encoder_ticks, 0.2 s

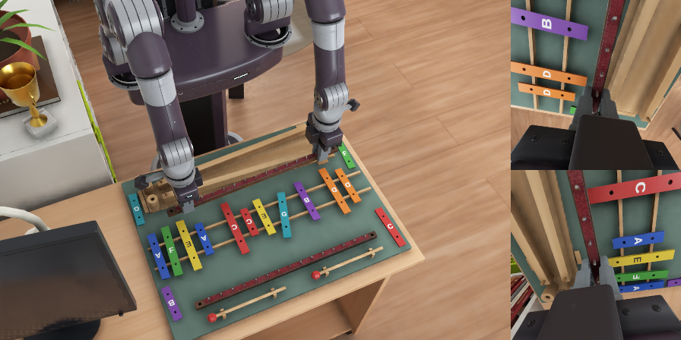R joints -1 24 27 108 0 20 -91, 405 -182 76, 1 0 -100, 100 3 1, 15. L joints 1 23 28 109 1 19 -90, 395 192 75, 1 0 -100, -100 -3 -1, 15. Torso joints 648. Base. Camera 1063 -299 1189, -51 23 -83, 40 92 1
2036,2324,2351,3275,2053,2281,1014,15,2056,2305,2367,3293,2055,2266,1026,15,648,0,0,2048

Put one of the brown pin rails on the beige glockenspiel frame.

2027,2250,2398,3382,2064,2206,1006,0,2061,2225,2416,3409,2048,2187,1034,0,648,0,0,2048
